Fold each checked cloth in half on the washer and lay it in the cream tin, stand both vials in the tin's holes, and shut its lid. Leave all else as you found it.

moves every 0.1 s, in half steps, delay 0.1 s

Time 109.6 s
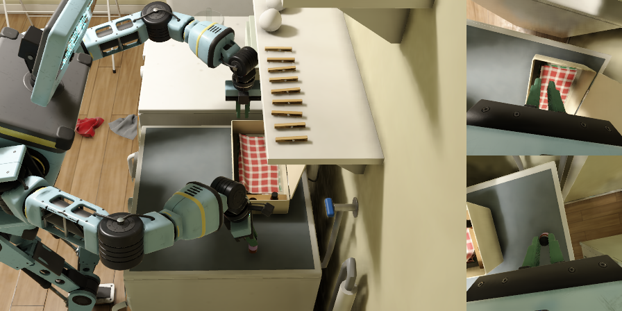C546 R522816481535594501502500400017e445748430 L516805593502600500600498501015e449744633

R499432540
R502440558e515464539
R503456575
R502472589
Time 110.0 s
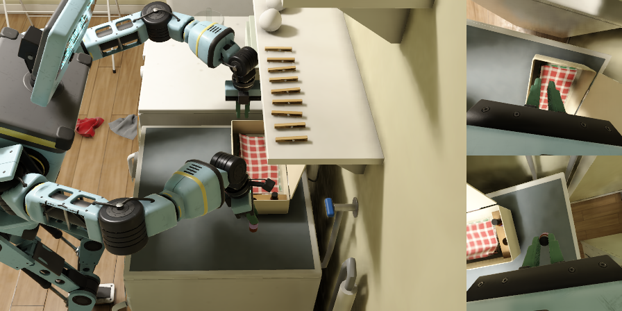C546 R522803491535594501502500400017e447741435 L516805593502600500600498501015e449744633

R502488595
R503500594
R503506587
R503508573
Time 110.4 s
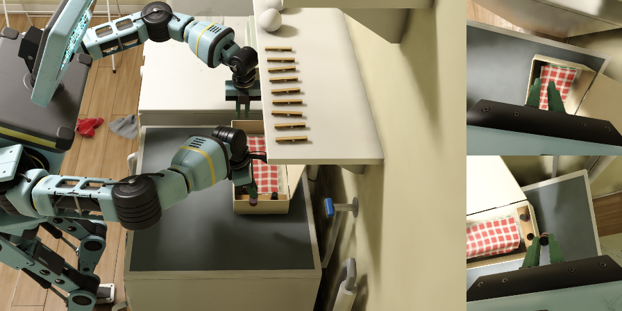C546 R522801511534594500502500400017e453739450 L516805593502600500600498501015e449744633

R502510558
R500510538
R499506521
R501502509
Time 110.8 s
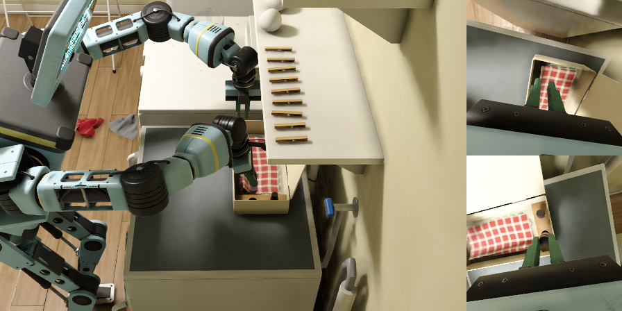C546 R522803522535594500502500400017e456741461 L516805593502600500600498501015e449744633

hold
hold
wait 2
R501510498
R501522498
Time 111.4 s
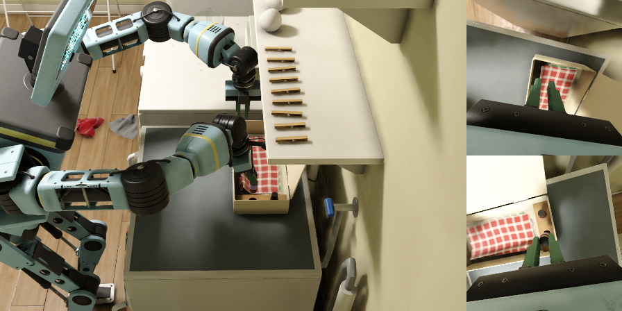C546 R522803523535594501502500400017e456741462 L516805593502600500600498501015e449744633

R500534500
R502538501
R502536501500500500500e504512508
R500528500
